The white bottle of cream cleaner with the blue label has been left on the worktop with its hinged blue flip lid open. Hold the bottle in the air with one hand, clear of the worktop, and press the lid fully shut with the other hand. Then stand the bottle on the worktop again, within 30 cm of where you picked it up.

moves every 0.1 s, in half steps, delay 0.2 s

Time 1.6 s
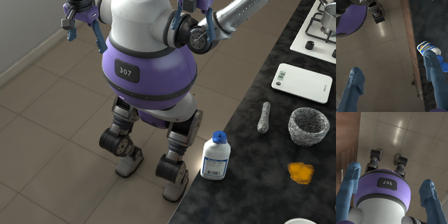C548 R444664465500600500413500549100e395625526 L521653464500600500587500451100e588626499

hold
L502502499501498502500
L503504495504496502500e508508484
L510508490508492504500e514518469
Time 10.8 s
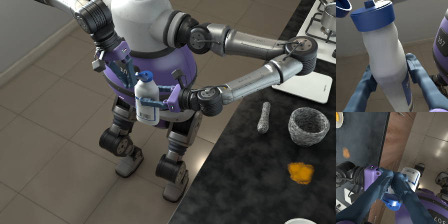C548 R479676434539590481422544545000e407640505 L486705454411526537538500592044e606675468

R507500518e496488511
R514500530e494482515
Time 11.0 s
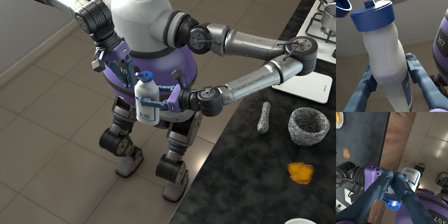C548 R479676434539590481422544545000e407640506 L486705454411526537538500592044e606675468

R520498541e490480516
R522494547e489478519
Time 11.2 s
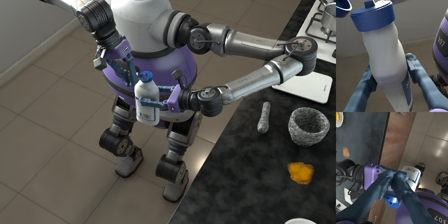C548 R480676436539590481422544545000e407639507 L486705454411526537538500592044e606675468

R521494549e492478522
R524496550
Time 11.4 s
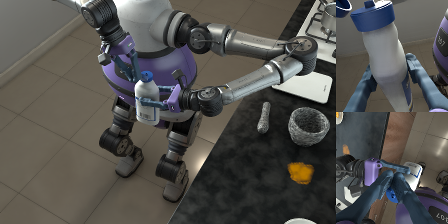C548 R482676441539590480422544545000e405637509 L486705454411526537538500592044e606675468

R527500547
R524504543
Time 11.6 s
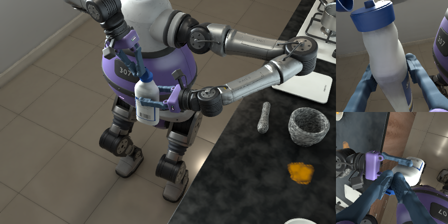C548 R484675446539590480422544545000e405634511 L486705454411526537538500592044e606675468

R517510535
R510516523
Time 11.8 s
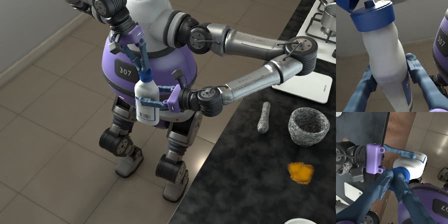C548 R488675451539590481422544545000e404632513 L486705454411526537538500592044e606675468

R506520511
R501518502
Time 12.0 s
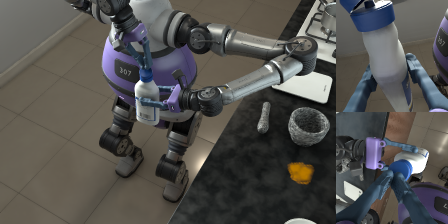C548 R489677455539590481422544545000e404631514 L486705454411526537538500592044e606675468

R500512500
R500506500
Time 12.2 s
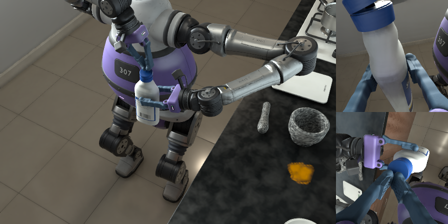C548 R490679455539590481422544545000e404631514 L486705454411526537538500592044e606675468

hold
hold
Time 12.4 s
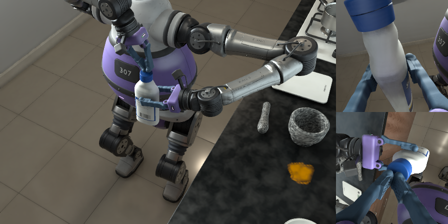C548 R490680455539590481422544545000e403632514 L486705454411526537538500592044e606675468

R501490502
R500476503
R494454502501498502500e507486512 L508498497
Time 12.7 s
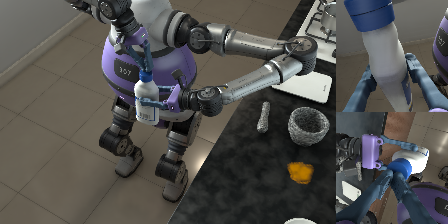C548 R490680455539590481422544545000e403632514 L486705454411526537538500592044e606675468

R481442505501498504500 L517498489500498500500
R453450512506500513500 L531496475500496500500
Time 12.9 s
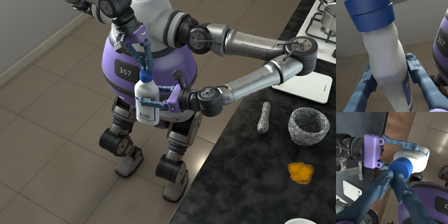C548 R490678455539590481422544545000e404631514 L486705454411526537538500592044e606675468

R422468518511502520540 L545496467500494500500
R405482519511500524540 L561498454500492500500
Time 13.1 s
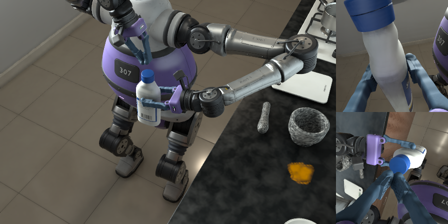C548 R488671456538591482421542544000e404629516 L488705453410526536538500593044e606673469

R399490521513500526540e477488523 L572500446500490500500
R399492521514500527540e480488523 L580500439498490501500e502466529
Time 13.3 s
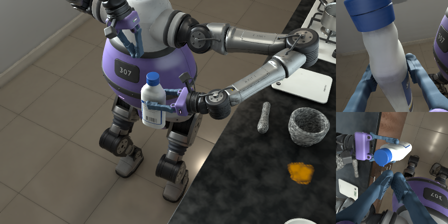C548 R480667458531594485419535546000e402628518 L493705449410526534535500594044e607669473

R399494521514500527540e481492521 L584498438498490501500e500474523
R408494519513500526540 L583498437500490500500e500484516
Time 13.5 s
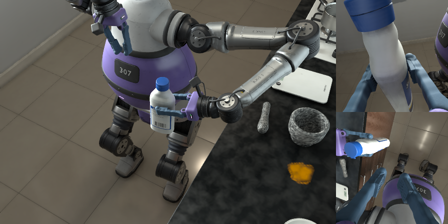C548 R468666460522597489416525548034e399627521 L500705443408526531532500595044e607665477

R421496517510500523536 L581498438500490500500e499490508
R446496512507500515500 L582500440500490500500
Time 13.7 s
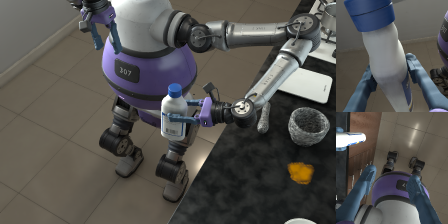C548 R458665462513599494414514549063e397626523 L510706436407526527528500596044e608662479

R468498508505500509500 L584500438500490500500
R484500502502500506500 L583500437500490500500
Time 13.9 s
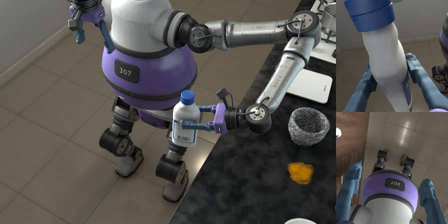C548 R449665464505600498413505549099e395625525 L519705429406526523524500597044e607661480

L580506439500490500500
L567526449500490500500
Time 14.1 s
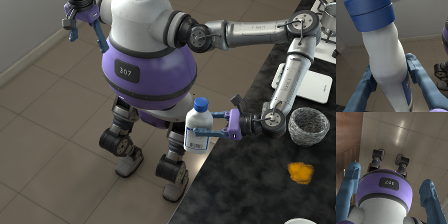C548 R445664465501600500413501549099e394625526 L528706422405526520520500598044e608661480

L552544459500492500500
L530558476
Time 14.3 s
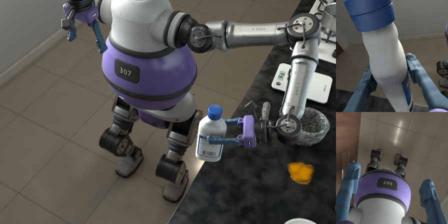C548 R444664465500600500413500549099e394625526 L537707415405526516517500599044e608663479

L509562493
L500554500
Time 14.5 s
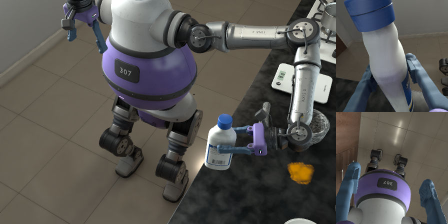C548 R444664465500600500413500549099e394625526 L543711411404526513513500599044e608667477

L498538501
L501524502
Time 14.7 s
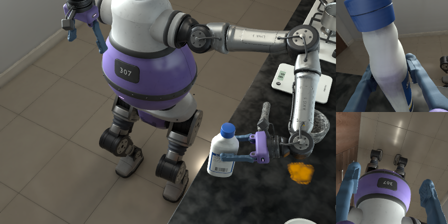C548 R444665465500600500413500549099e394625526 L544719409404526513513500599044e608670474

L501516502
hold
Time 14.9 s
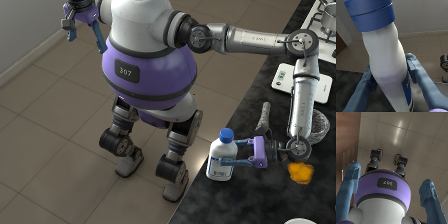C548 R444665465500600500413500549099e394625526 L544724409404526513513500599044e608672473

hold
R500500500
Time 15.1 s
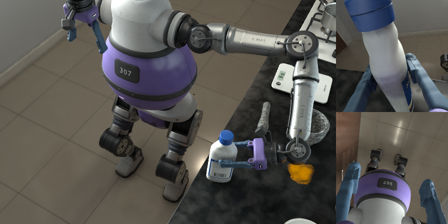C548 R444664465500600500413500549099e394625526 L545725409404526513513500599044e608673473

hold
L500498500500500500500
hold
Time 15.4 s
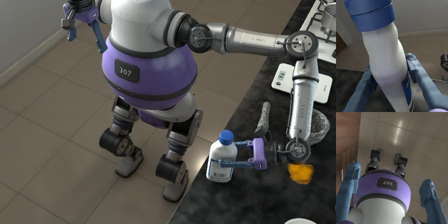C548 R444665465500600500413500549099e394625526 L545725410404526513513500599044e608673473

hold
hold
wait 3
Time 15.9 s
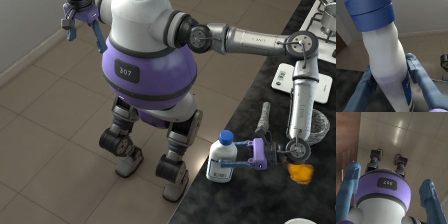C548 R444664465500600500413500549099e394625526 L545725409404526513513500599044e608673473

hold
L500498500500500500525
L500500500
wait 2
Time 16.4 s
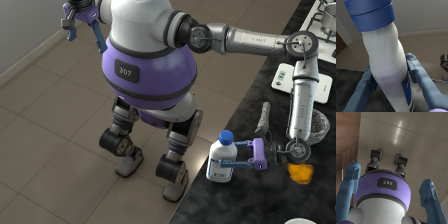C548 R444664465500600500413500549099e394625526 L544725409404526513513500599044e608673473

L500500500500500500531
L503500500
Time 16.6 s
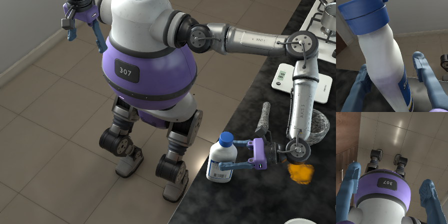C548 R444664465500600500413500549099e394625526 L544725409404526513513500599069e608673473

L510500500
L522496498
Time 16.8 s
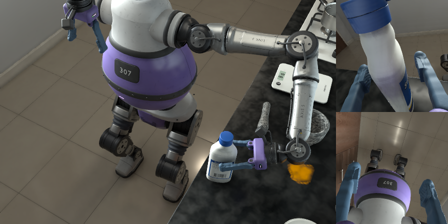C548 R444664465500600500413500549099e394625526 L544725409404526513513500599084e608673473

L533486497
L546476494
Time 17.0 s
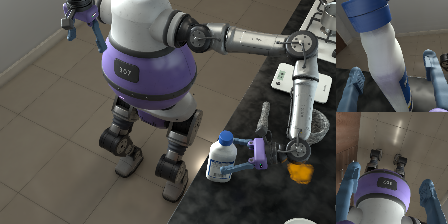C548 R444664465500600500413500549099e394625526 L545725409404526513513500599100e608673473

L559470491
L567466491
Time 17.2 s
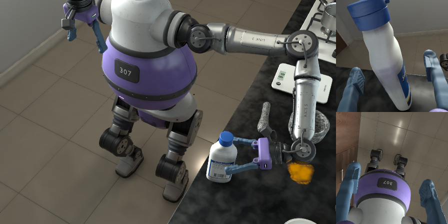C548 R444664465500600500413500549099e394625526 L549724409404526513513500599100e608672473

L568466492
L561470493
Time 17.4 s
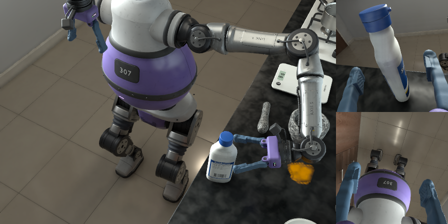C548 R444664465500600500413500549099e394625526 L556720408404526513513500599100e608672474

L549474494
L535482495
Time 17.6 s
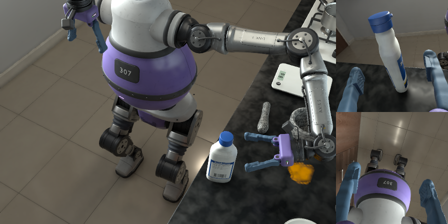C548 R444664465500600500413500549099e394625526 L563716407404526513513500599100e608671474

L522490495
L512496498
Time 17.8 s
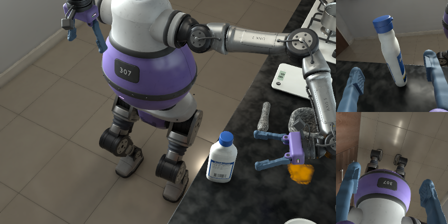C548 R444664465500600500413500549099e394625526 L569713406404526512513500599100e608672474

L503498500
hold
